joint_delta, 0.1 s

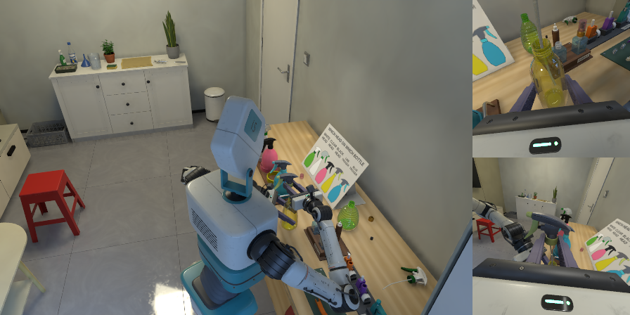R joints 41 28 -47 121 -109 42 -13, 426 106 270, 24 95 -19, 97 -24 0, 31. L joints 20 55 -47 126 -137 36 10, 454 89 70, 55 -63 -55, -76 -65 0, 69. Torso joints 380. Base. Camera -427 -734 1239, 46 68 -57, 82 -57 -2

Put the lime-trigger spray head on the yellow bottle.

R473507487478519472444494 L499500500499499499500495 B500500500
